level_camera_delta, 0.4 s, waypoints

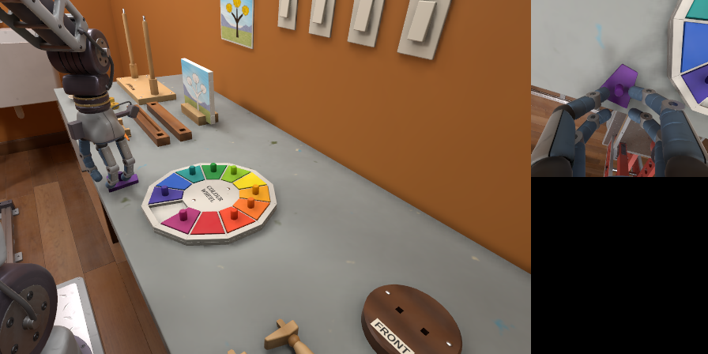R -316 370 578, 0 100 0, 83 0 -55, 25, tips 18 -20 146, 18 21 147, -18 21 147, -18 -21 147. Camera 1201, 2 53 85, 100 -4 0

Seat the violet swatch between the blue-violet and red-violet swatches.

R500506500501501500493t500504501i500495500m500495500r500505500
